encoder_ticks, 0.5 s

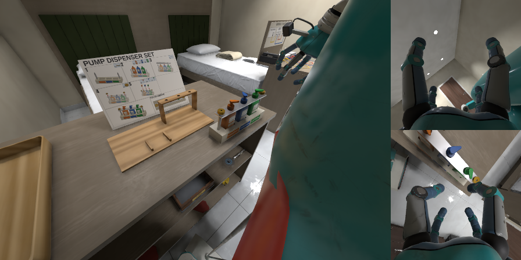R joints -43 41 52 132 60 -91 95, 163 -597 1036, 32 -18 -93, -30 -95 8, 59, tips 0 -37 123, 36 0 123, 0 36 124, -36 0 123. L joints 43 -10 4 118 -41 75 -114, 228 105 1460, -71 -41 57, -59 79 -17, 126, tips 0 73 123, 73 0 123, 0 -73 123, -73 0 123. Torso joints 576. Base. Head -52 41. Camera 128 -66 1178, 47 -59 -66, -78 -62 0
1555,2516,2640,3549,2733,1015,3132,59,0,-37,123,36,0,123,0,36,124,-36,0,123,2540,1937,2095,3392,1581,2900,756,126,0,73,123,73,0,123,0,-73,123,-73,0,123,576,0,0,2048,1460,2519

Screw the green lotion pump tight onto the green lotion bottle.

done
